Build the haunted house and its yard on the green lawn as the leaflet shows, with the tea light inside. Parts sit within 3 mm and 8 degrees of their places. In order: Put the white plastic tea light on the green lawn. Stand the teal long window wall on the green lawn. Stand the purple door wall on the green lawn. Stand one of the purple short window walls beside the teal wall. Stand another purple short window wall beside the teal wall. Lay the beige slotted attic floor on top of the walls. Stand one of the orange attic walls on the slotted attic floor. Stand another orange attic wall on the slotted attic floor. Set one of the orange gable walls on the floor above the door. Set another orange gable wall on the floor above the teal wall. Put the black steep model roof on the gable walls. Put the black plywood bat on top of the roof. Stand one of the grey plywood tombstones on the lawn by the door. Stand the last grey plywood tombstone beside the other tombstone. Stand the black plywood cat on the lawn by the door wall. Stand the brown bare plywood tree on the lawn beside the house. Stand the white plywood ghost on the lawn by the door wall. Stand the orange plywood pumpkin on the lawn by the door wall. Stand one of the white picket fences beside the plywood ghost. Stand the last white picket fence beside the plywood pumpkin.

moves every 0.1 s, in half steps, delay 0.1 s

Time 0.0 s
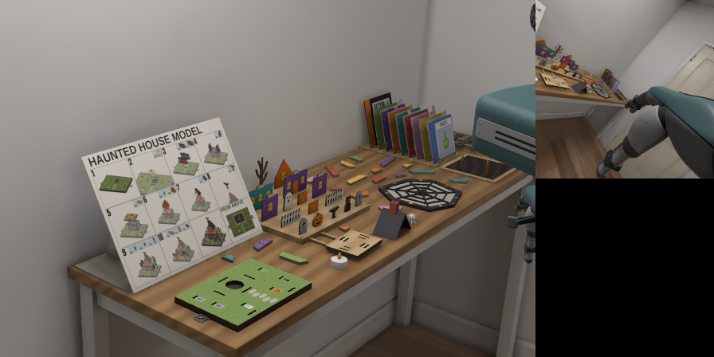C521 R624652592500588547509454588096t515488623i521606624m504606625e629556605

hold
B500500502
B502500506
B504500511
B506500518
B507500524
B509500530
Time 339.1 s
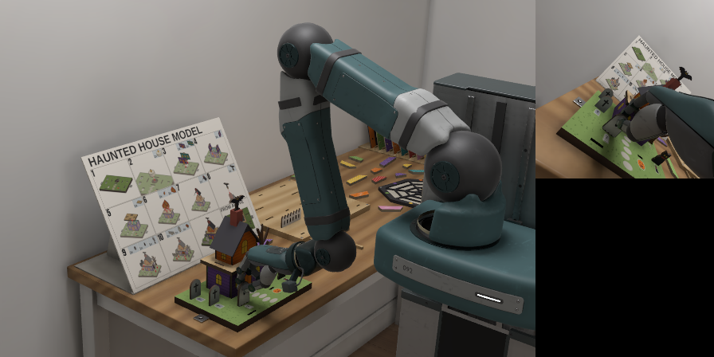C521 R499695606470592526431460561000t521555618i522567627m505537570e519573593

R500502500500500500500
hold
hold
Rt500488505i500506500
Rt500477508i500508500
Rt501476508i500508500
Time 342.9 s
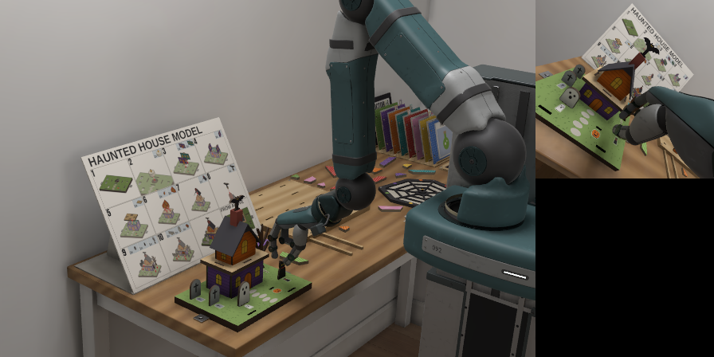C521 R518685627488599510426484565000t520543623i521575626m505537570e545550604

B429500497
B427500497
B426500497
B427500497
B429500498
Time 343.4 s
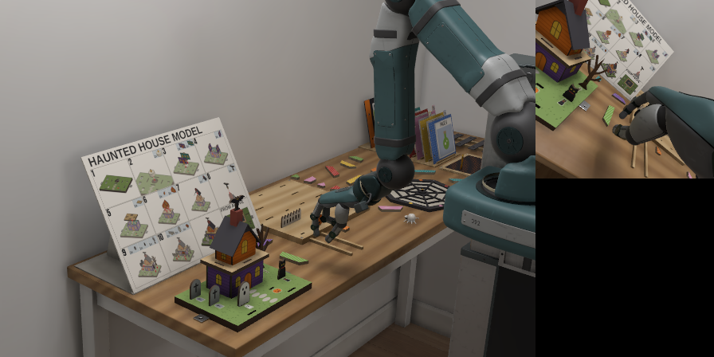C521 R542685656488599510426484566000t520543623i521575626m505537570e567550633

B433500498
B438500498
B444500498
B450500498
B459500498
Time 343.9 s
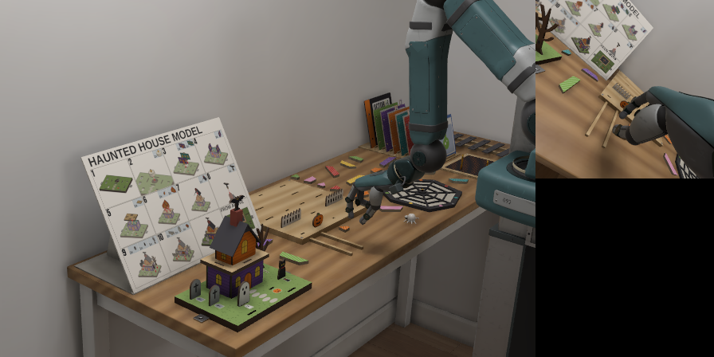C521 R562685682488599511427484566000t520543623i521575626m505537570e588550660

B468500498
B477500499
B487500500
hold
hold
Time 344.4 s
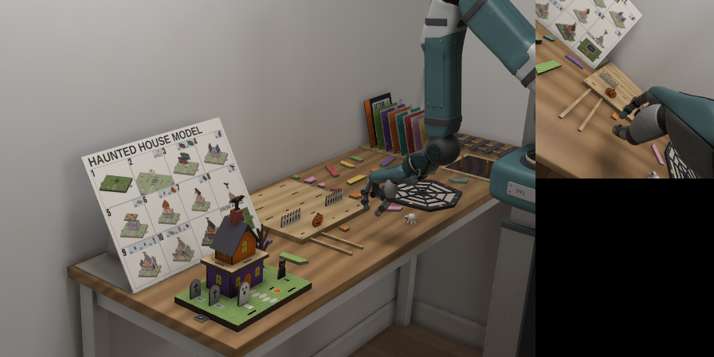C521 R571685693488599510427484567000t520543623i521575626m505537570e598550672

hold
hold
hold
hold
R480502509504498503500
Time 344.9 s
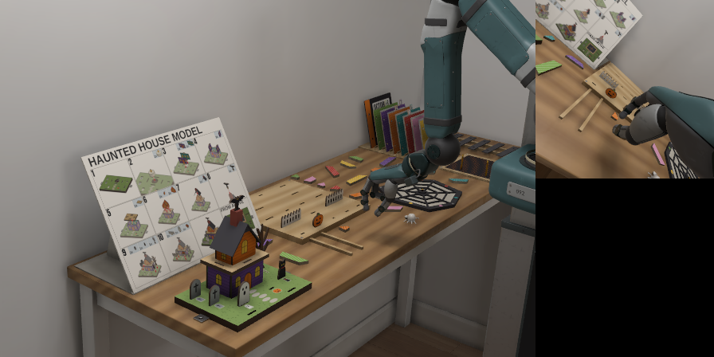C521 R570685693488599511427484567000t520543623i521575626m505537570e598550672

R459504520507496508500
R437508530510496510500
R422510536512494514500
R415512540513494516500
R415510540514494517500
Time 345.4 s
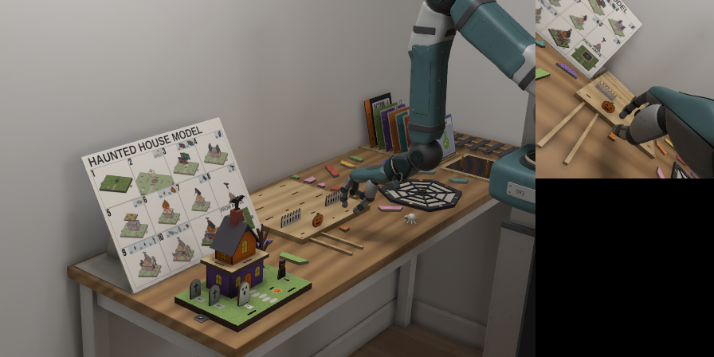C521 R556687699480596517426474562000t520543623i521575626m505537570e594555673

R427510533510496515500
R443508525509496511500
R465508515507498508500
R482510508
hold
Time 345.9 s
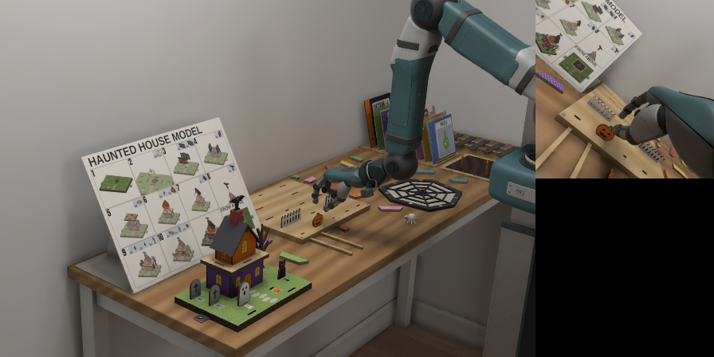C521 R541689707470592524427462557000t520543623i521575626m505537570e588564674

R498502501501500502500
hold
hold
R500516500
R500530500501500502500
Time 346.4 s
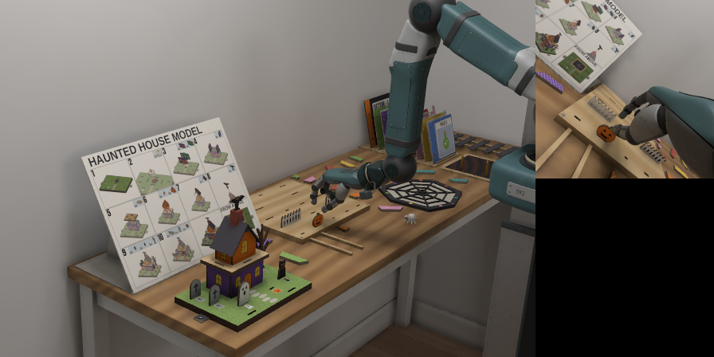C521 R540690707469592524428461557000t520543623i521575626m505537570e587565675

R500538500
R500536500
R500528500
R502520499
hold
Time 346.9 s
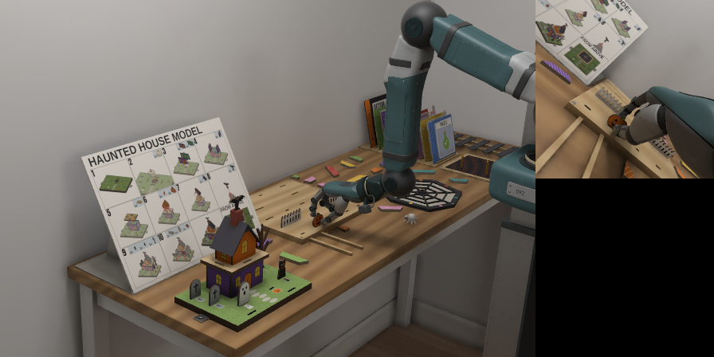C521 R540699707469592525428460557000t520543623i521575626m505537570e584573677

hold
hold
Rt502513494i501494501
hold
Ri500493500
Ri499491499
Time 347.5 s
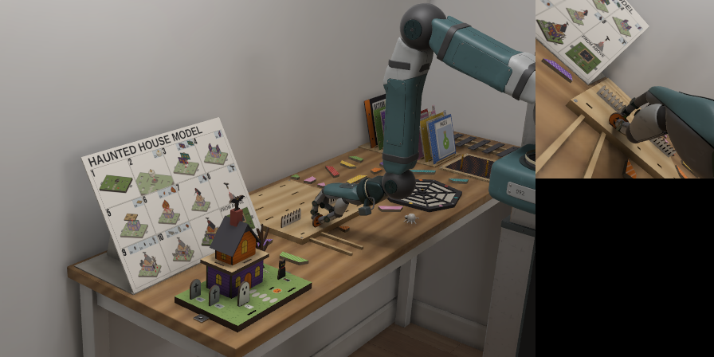C521 R540699707469592525428460557000t521553618i522570627m505537570e584574677

Rt500503499i499491498
Rt500504498i499490498
Rt500506497
Rt501508496i500491498
Rt501509496
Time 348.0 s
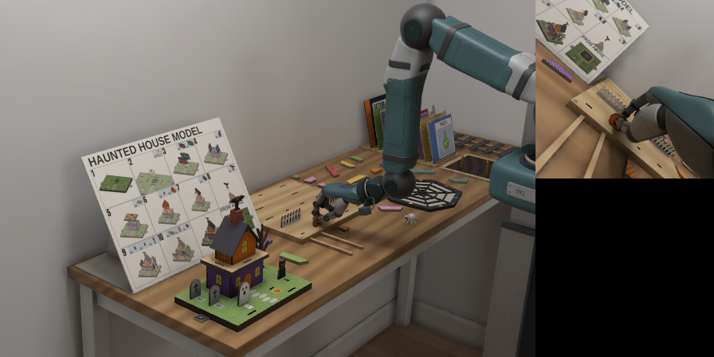C521 R540699707469592525428460557000t521554618i521566626m505537570e584574677

Rt501509497
hold
hold
R502478499
R511456494499500498500
R536446478494502494500
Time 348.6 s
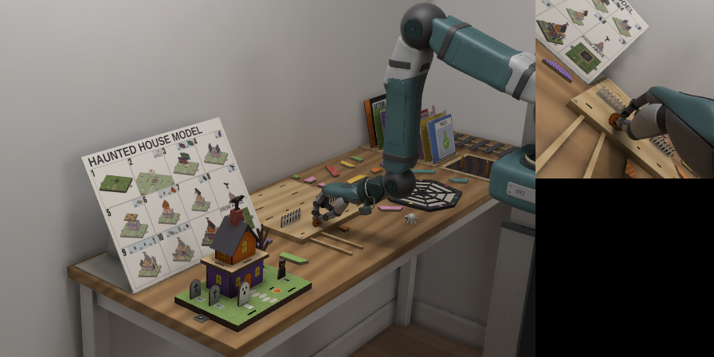C521 R540698707469592525428460557000t521555619i522567627m505537570e584573677

R564452463490502490500
R580458451488504486500
R582466450487504484500
R570474457490502485500
R555482467491502489500
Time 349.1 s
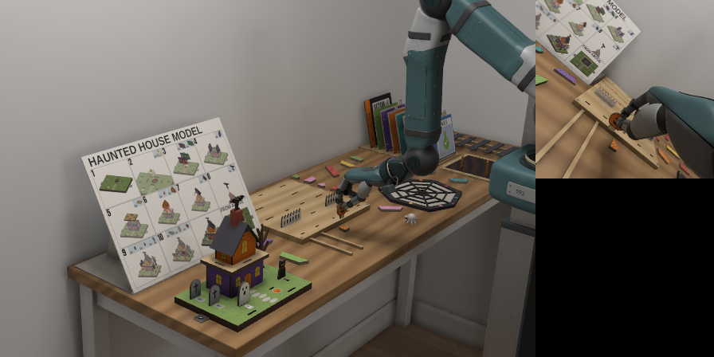C521 R556686697477596518427471561000t522555619i522567627m505537570e592556672

R538488477493502492500
R523492487
R511496494
R504500498499500498500
R500500500
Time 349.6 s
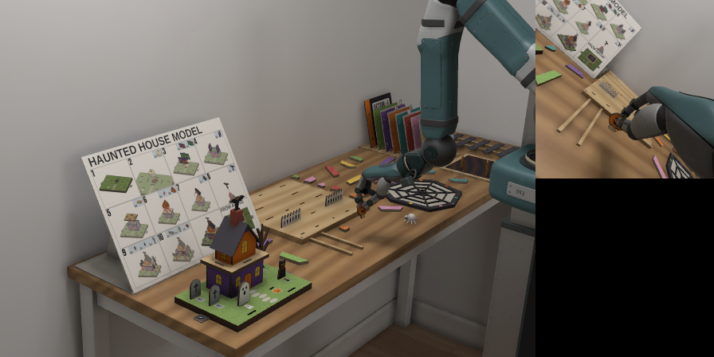C521 R565683692483598514426478563000t522555619i522567627m505537570e597550670

hold
hold
B506500500
B516500500
B528500501
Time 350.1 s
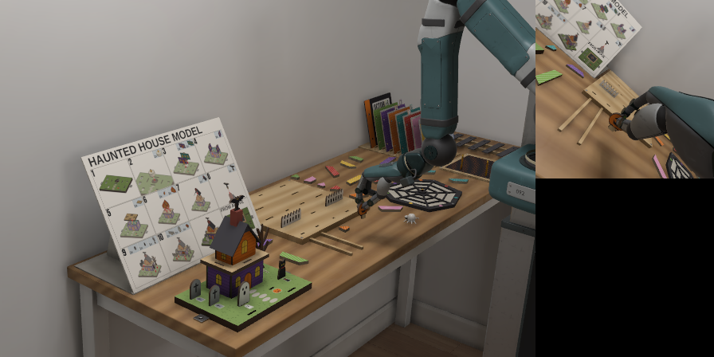C521 R565683692484598513426479563000t522555619i522567627m505537570e596550670

B538500503
B548500504
B556500504
B563500504
B568500504
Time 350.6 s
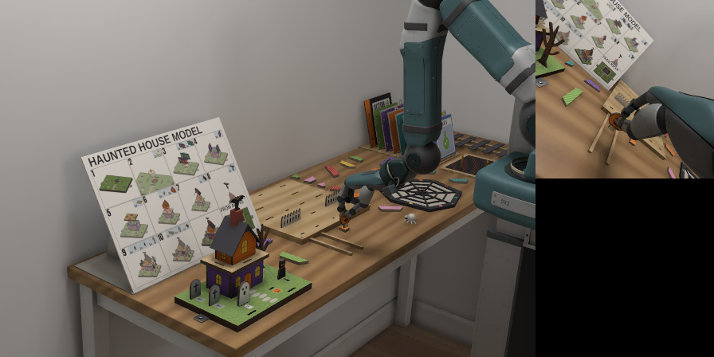C521 R552683675483598513425479563000t522555619i522567627m505537570e583550653

B571500504
B570500504
B569501505
B565501505
B560500503
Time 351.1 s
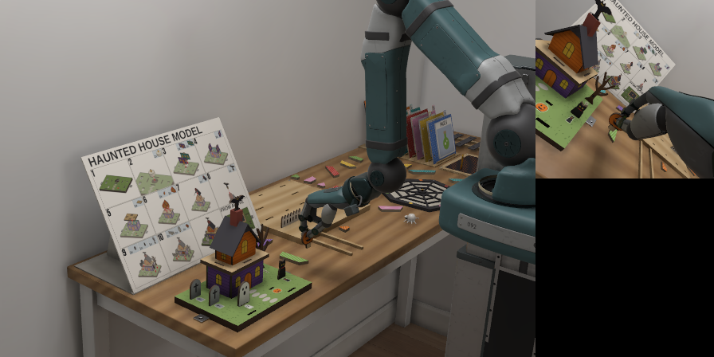C521 R529683645483598513424479562000t522555619i522567627m505537570e561550624

B551500500
B542500501
B532500502
B521500501
B510500501
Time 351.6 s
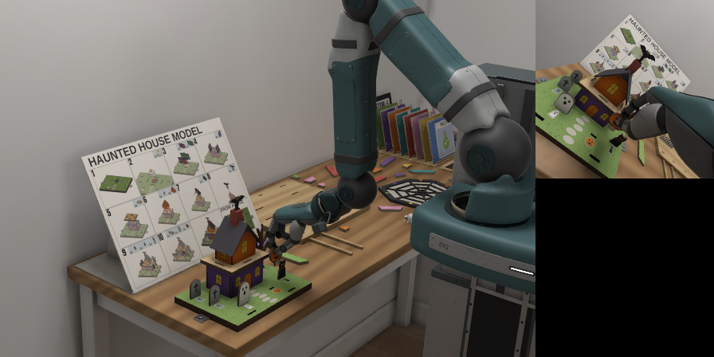C521 R513683625483598513424479561000t522555619i522567627m505537570e545550604

hold
hold
hold
hold
hold
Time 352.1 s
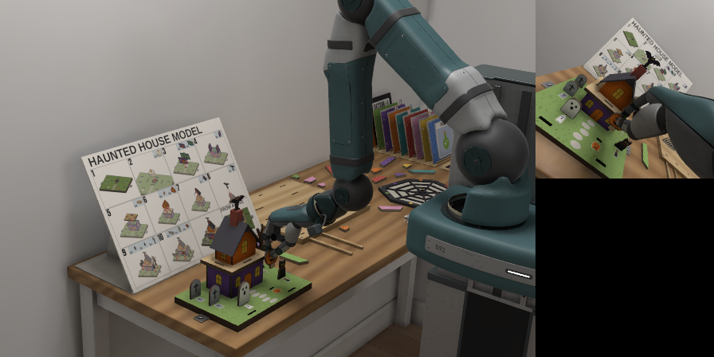C521 R512683623483598513424479561000t522555619i522567627m505537570e544550602

hold
R504516503505500506500
R506534504511502512500
R506546504512502514500
R506544504512502514500
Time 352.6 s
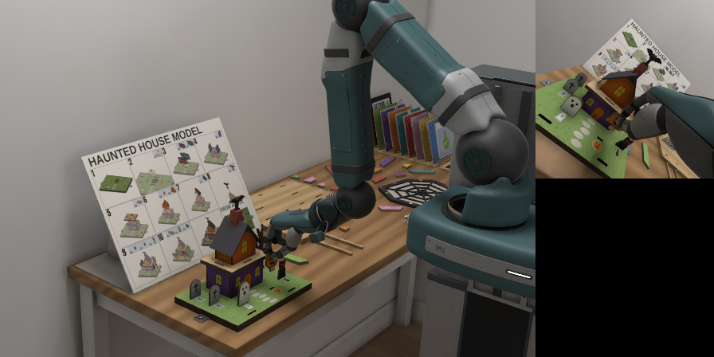C521 R512686623479596517425474561000t522555619i522567627m505537570e541555605

R505538502508502512500
R504530500
R502520499502500504500
R500510500
hold
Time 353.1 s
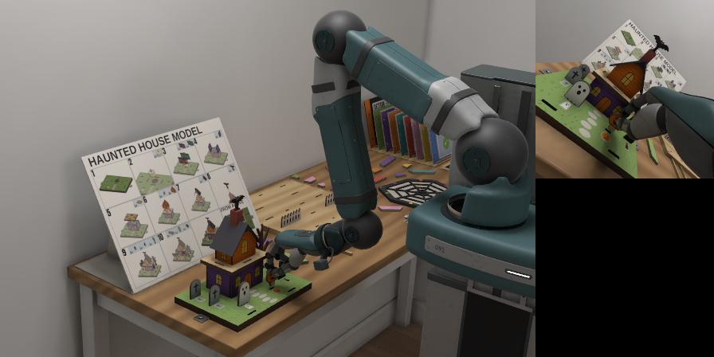C521 R513695624472593522428464560000t522555619i522567627m505537570e535570611

hold
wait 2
R500502500
R501504502
R501508502
R500510500
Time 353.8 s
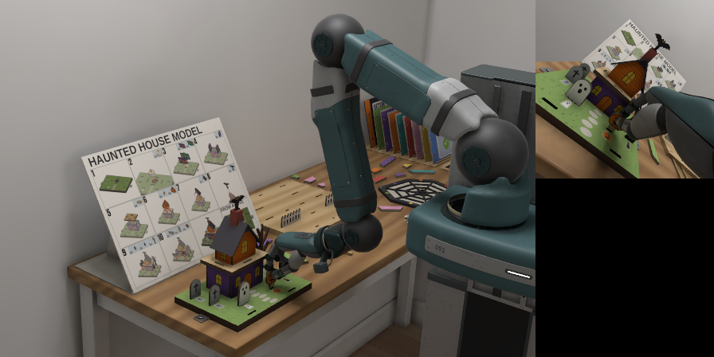C521 R513696624472593523428464560000t522555619i522567627m505537570e534571611

R500510500
R500508500
R500510500
R500510500
R500508500
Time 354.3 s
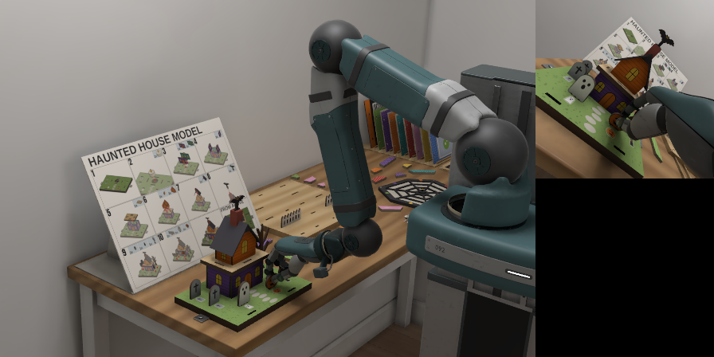C521 R513699624472593523428464560000t522555619i522567627m505537570e533574612

hold
hold
hold
Rt501490504i500508500
Rt501484506
Rt502480507i500507500
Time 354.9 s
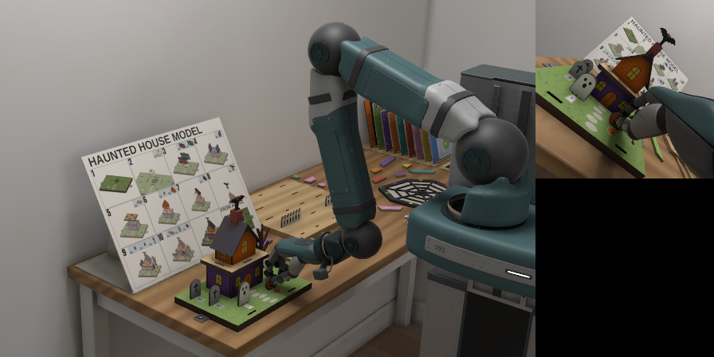C521 R513699624472593523428464560000t522555619i522569627m505537570e533575612

Rt499492503
Rt498501499i500500499
Rt496507497
Rt497505497
Rt499501499
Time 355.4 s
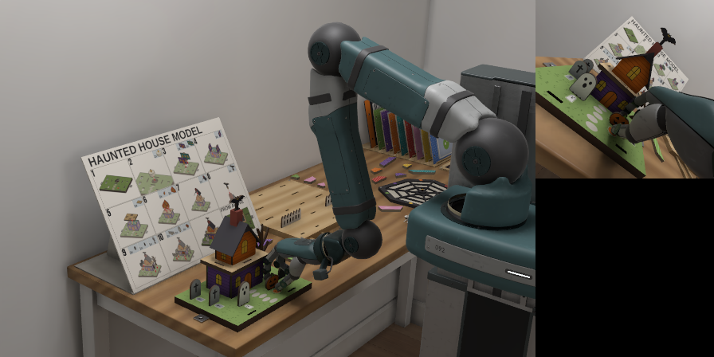C521 R513699624472593523428464560000t521543624i522575626m505537570e533575612

Rt500498501i499500500
hold
hold
hold
R504478498500500500500
R507456496499500498500
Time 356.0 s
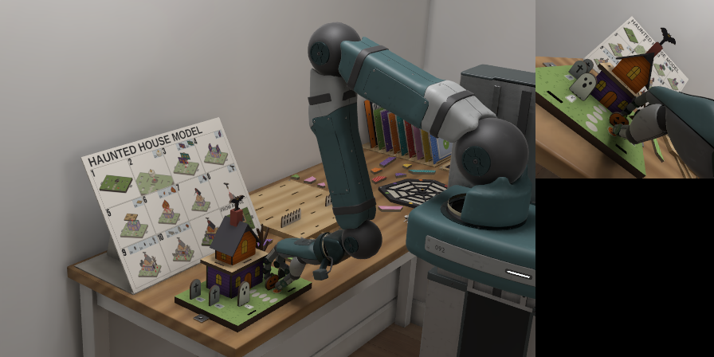C521 R513699624472593523428464560000t519543624i521575626m505537570e533575612

R510448493495498491500
R512456489488498481500
R508466494485496474500
R502476499484496472500
R496482502485496476500
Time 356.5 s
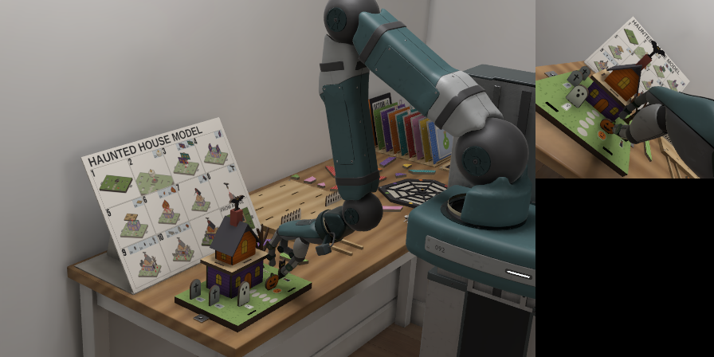C521 R516689622482597516424476561000t519543624i521575626m505537570e540557606

R496486502487496480500
R498490501493496486500
R498494501495498491500
hold
hold
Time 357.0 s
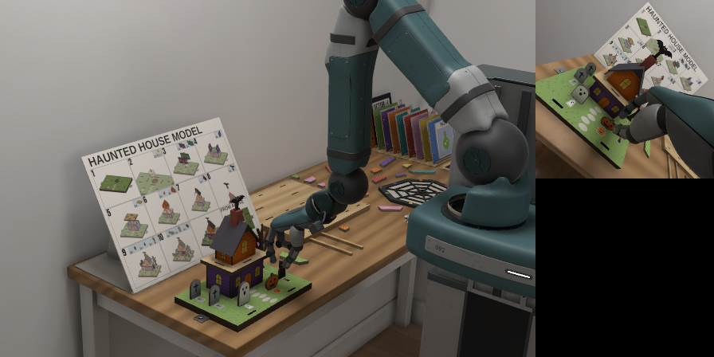C521 R516686622497600507420494559000t519543624i521575626m505537570e546547601

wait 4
R499500498
hold
hold
hold
B497500500
B488500500
B475500499
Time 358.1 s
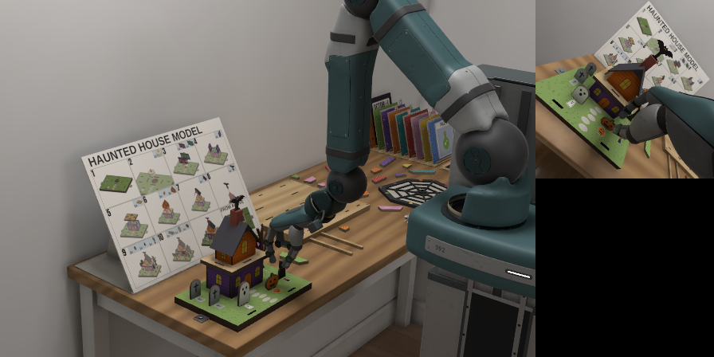C521 R516686622498600507420494559000t519543624i521575626m505537570e546547601

B462500497
R502500504 B451500496
B443500495
B437500495
B433500495
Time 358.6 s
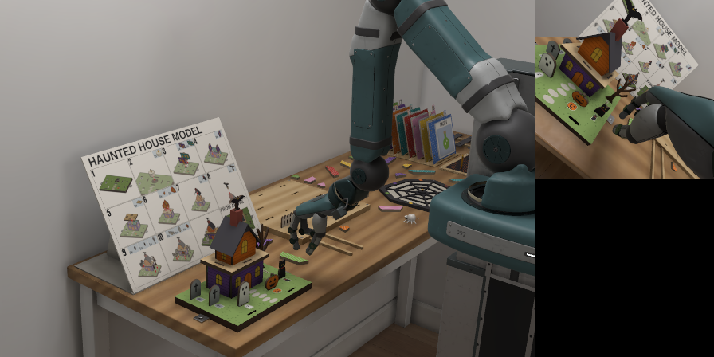C521 R530686641498600507420494560000t519543624i521575626m505537570e559547618

B432500495
B435500495
B440500495
B448500496
B458500497
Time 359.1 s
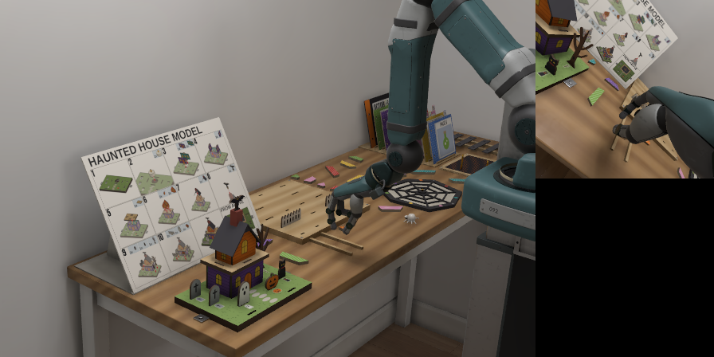C521 R551686669498600507421494561000t519543624i521575626m505537570e580547645

B470500498
B484500499
hold
hold
hold
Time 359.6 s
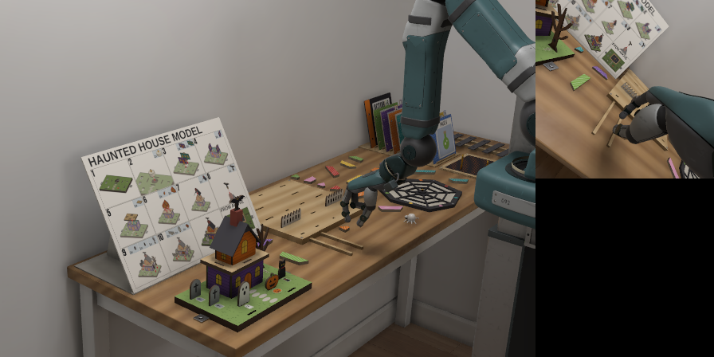C521 R558686678498600507422494562000t519543624i521575626m505537570e588547656

hold
hold
hold
Rt496488501i500488500m500499517
R496500502m499519550
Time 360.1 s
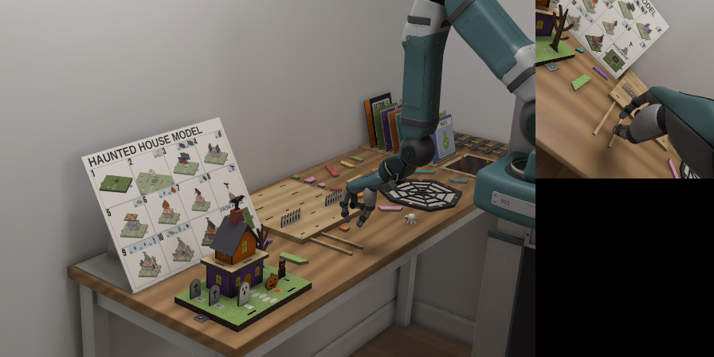C521 R558686677498600507422494562000t519543624i521574626m505536571e588547656

R480500513500500500500m499526550
R460502527500498500500
R436502542m499513509
R420502553500498500500m500505503
R414504559500498500500m500502501
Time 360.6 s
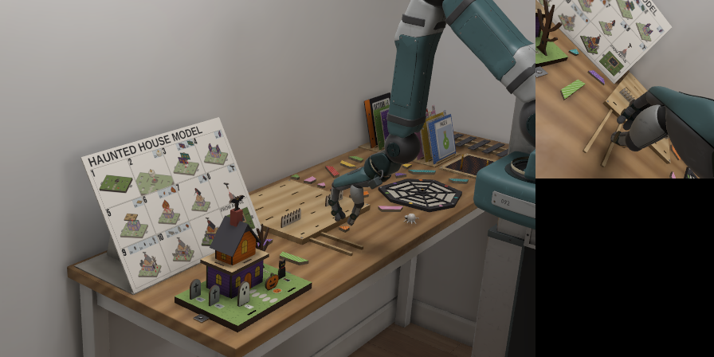C521 R548686684498600506421494561016t516531625i521563626m504561624e587548656

R412504560500498500500
R412502560500498500500
R412502560
R413510557501498502500
R419520551
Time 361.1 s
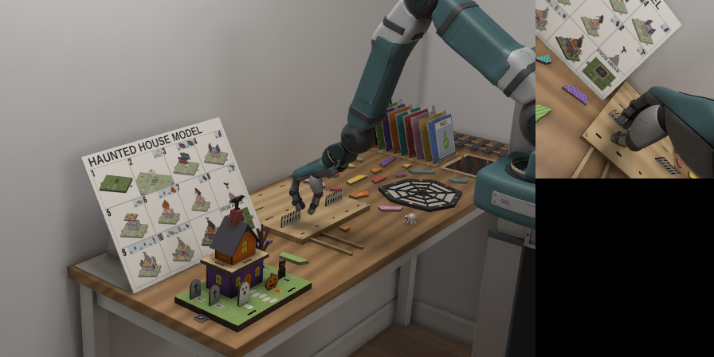C521 R526688699498600506420495560016t516531625i521563626m504563625e582555658

R446534534503498501500
R475544516
R495540503
R500528500
R500514500500500500500
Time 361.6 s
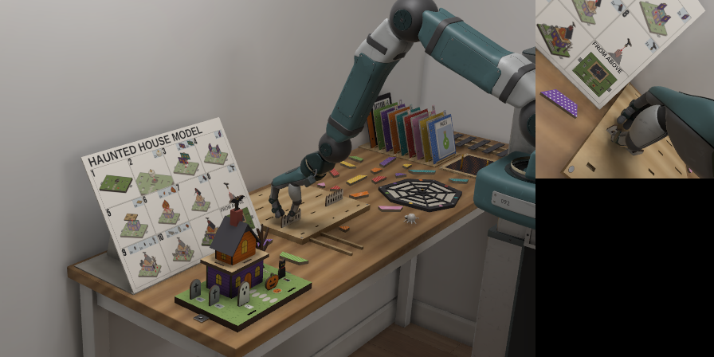C521 R516696706498600507419494558016t516531625i521563626m504563625e576567662

hold
hold
R502500499
Rt500506500i500493500m500495500
hold
Rt500506500i500493499m500495500
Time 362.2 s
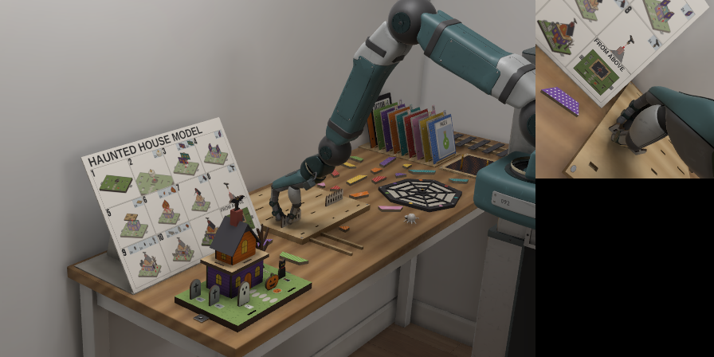C521 R516698706498600506419494558011t516534625i521560626m504560625e575569663

Rt500506500i500493499m500495500
Rt499505500i500494500m500495500
Rt500501500i500499500m500495500
Rt500505499i500497499m500500499
Rt501509497i500494497m500499499
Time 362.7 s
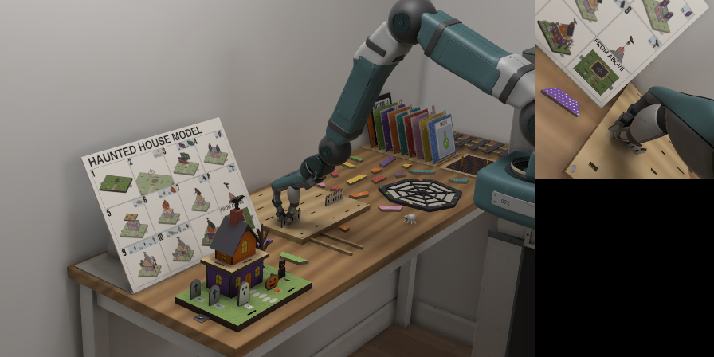C521 R516697706498600506419494558001t515537625i521553626m504554626e575569663

Rt501514495i500495497m500499499
Ri499495497m500498499
Rt501512496i499495497
Ri499495497
R500496500
R504478498
R510460492
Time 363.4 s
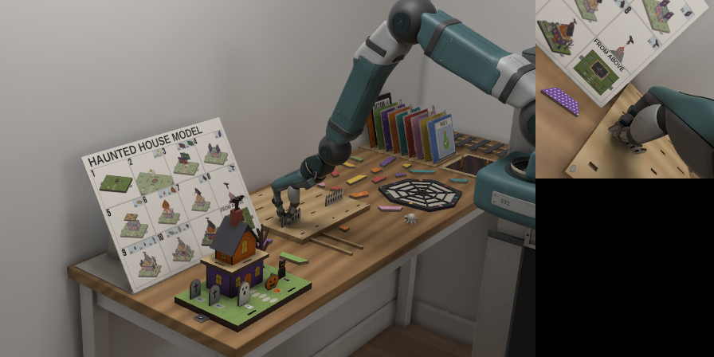C521 R516697706498600506419494558000t515538625i520552626m504554625e575569663

R536454474
R564464451
R582478441500502500500
R584486438
R586490437
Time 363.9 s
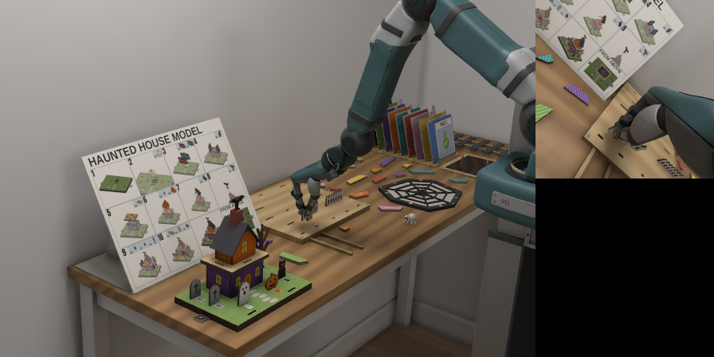C521 R530688696497600507420494559000t515538625i520551626m504554625e581557659

R586490437
R584488438
R581488440500502500500
R571492450
R555494463
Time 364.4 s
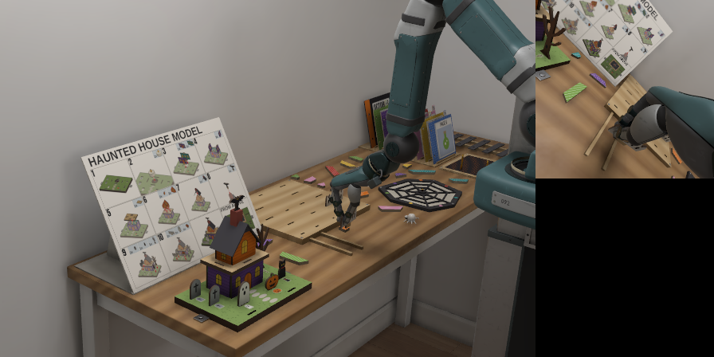C521 R551685680497600507420493560000t515538625i520551626m504554625e587548655

R537496475499502498500
R523498483
R510500492
hold
hold
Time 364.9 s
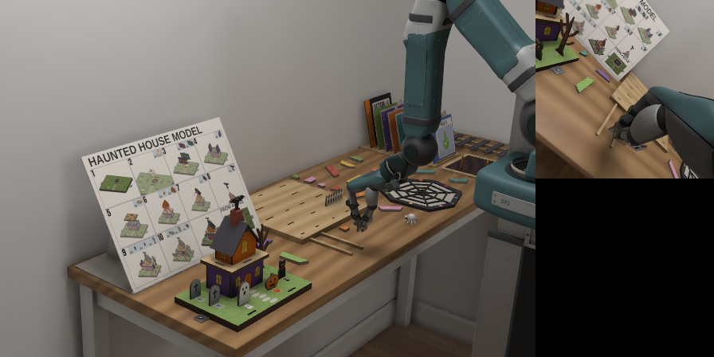C521 R558685675497600507421494560000t515538625i520551626m504554625e588546654

R500500500
hold
R500500500500500500500 B505500500
B512500500
B522500500
R498500496 B531500501
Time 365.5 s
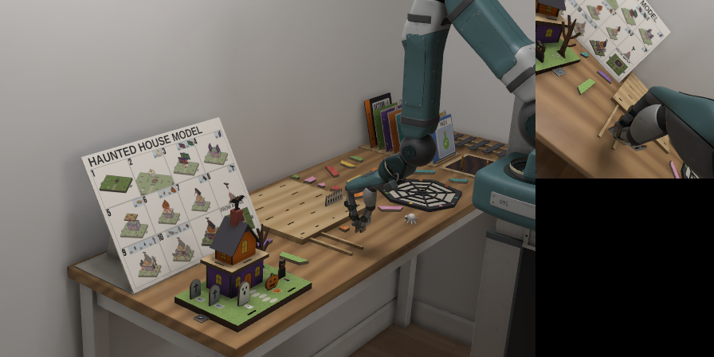C521 R556685673497600507421494560000t515538625i520551626m504554625e587546652

B541500502
B548500503
Rt503512496i500496498 B555500503
B560500503
B566500503
